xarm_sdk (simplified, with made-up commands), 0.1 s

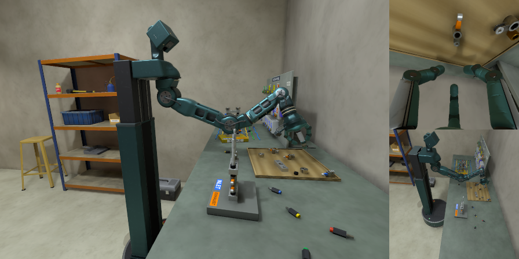R 724 -9 90, 45 27 -85, -1 95 30, 45, tips 0 -31 153, 26 15 153, -27 16 153. Base. Camera 412 -929 342, -21 96 -20, 98 21 -3
arm.set_servo_cartesian([724.0, -9.5, 90.2, 160.6, 25.3, 172.1])
arm.set_gripper_position(260)
arm.move_thumb(0.0, -31.0, 152.6)
arm.move_index(26.3, 15.2, 152.6)
arm.move_middle(-27.1, 15.6, 152.9)
base.move(0.0, 0.0, 0.0)

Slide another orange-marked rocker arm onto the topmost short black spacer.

arm.set_servo_cartesian([703.4, -12.8, 88.9, 170.5, 17.8, 187.8])
arm.set_gripper_position(261)
arm.move_thumb(0.0, -30.5, 152.1)
arm.move_index(26.5, 15.1, 152.5)
arm.move_middle(-27.6, 16.5, 152.8)
